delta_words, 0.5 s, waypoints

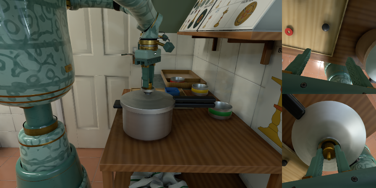R 28 177 620, 1 100 -1, -50 -1 -86, 25. L 31 157 855, 0 100 0, 0 0 -100, 78. Base. Camera 1207, 0 33 94, 100 -1 0

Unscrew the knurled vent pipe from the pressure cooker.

R up 1 ccw 41 close 25 L right 0 B500500500
